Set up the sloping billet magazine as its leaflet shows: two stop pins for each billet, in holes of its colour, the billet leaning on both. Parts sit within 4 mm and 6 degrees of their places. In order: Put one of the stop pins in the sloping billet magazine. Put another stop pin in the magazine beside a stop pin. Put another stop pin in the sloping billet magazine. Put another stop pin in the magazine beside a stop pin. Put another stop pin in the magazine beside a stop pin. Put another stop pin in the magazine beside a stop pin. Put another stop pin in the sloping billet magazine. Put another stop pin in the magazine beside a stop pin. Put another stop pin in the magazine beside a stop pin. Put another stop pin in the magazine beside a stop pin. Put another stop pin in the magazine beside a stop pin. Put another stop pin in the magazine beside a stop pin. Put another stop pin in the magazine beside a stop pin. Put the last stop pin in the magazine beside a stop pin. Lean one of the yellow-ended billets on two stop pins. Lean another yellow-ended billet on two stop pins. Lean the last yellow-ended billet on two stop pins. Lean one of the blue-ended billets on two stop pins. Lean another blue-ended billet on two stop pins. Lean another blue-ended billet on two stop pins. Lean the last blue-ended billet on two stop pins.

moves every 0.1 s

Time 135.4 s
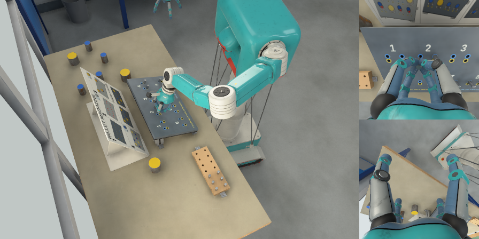C557 R484771610500600500525500403126t500427623i572500623m500572623r428500623e526706668 L479791456469594486410476537006t500508623i509500623m500489624r490500623e539715411

L499501501
hold
hold
hold
Lt500484490i478499485r523499484
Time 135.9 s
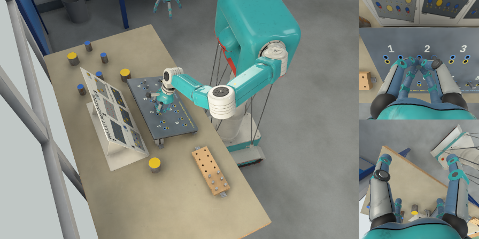C557 R484771610500600500525500403126t500427623i572500623m500572623r428500623e526706668 L478791456468594486410475537006t500508623i509500623m500489624r490500623e538715411

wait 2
L501500500i478499485m499526482r523499484
L501501501i478499485m499526482r523499484
L500502501i478499485m499526482r523499484
L499503500i478499485m499526482r523499484
